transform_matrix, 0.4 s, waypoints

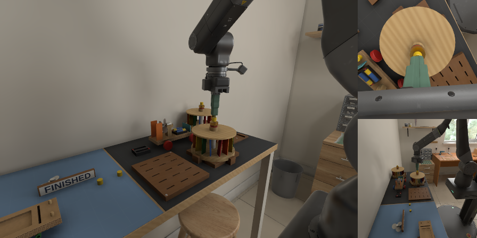R 492 -143 967, 0 0 -100, -87 49 0, 0. Base. Camera 93 339 1117, 75 -60 -28, -63 -78 0
matrix: -0.486 -0.874 -0.001 0.492 -0.874 0.486 0.002 -0.143 -0.001 0.002 -1.000 0.967; gripper: 0.000
base: 0.000 0.000 0.000

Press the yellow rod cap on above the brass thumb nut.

matrix: -0.486 -0.874 0.000 0.461 -0.874 0.486 -0.004 -0.143 0.003 -0.002 -1.000 1.057; gripper: 0.072
